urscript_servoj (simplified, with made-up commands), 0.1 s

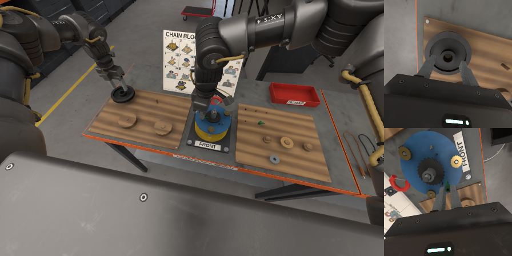R joints 109 -6 -110 96 -66 16 113, 457 35 140, 0 0 -100, -98 18 0, 13. L joints 100 41 -128 59 -67 22 -72, 599 507 75, 0 0 -100, -3 -100 0, 58. Torso joints 795. Base. Camera 117 14 587, 51 10 -86, 19 -98 0
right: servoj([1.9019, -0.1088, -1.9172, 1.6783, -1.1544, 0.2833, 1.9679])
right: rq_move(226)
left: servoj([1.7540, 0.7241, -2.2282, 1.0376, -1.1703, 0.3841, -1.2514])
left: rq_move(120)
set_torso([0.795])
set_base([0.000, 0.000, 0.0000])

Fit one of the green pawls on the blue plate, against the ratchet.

right: servoj([1.8988, -0.1088, -1.9200, 1.6766, -1.1533, 0.2807, 1.9660])
right: rq_move(254)
left: servoj([1.7544, 0.7245, -2.2280, 1.0387, -1.1705, 0.3836, -1.2510])
set_base([0.000, 0.000, 0.0001])
